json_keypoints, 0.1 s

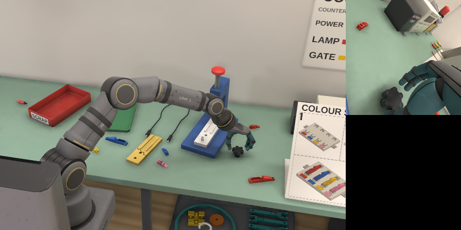R 454 -453 42, 0 0 -100, 30 -95 0, 46, tips 13 10 104, 18 69 105, 3 69 105. Base. Camera -762 -463 1010, 80 16 -58, 20 -98 1
{"arm": {"points": [454.0, -452.5, 161.5, 444.3, -421.4, 41.4, 464.3, -484.6, 41.7], "thumb": [12.8, 9.9, 104.3], "index": [18.1, 68.9, 105.3], "middle": [3.3, 68.7, 105.4]}, "base": [0.0, 0.0, 0.000]}

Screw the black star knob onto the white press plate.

{"arm": {"points": [453.2, -453.9, 149.0, 445.1, -426.4, 29.1, 462.1, -480.3, 29.0], "thumb": [12.8, 15.1, 104.4], "index": [18.1, 63.7, 105.3], "middle": [3.3, 63.5, 105.4]}, "base": [0.0, 0.1, 0.000]}
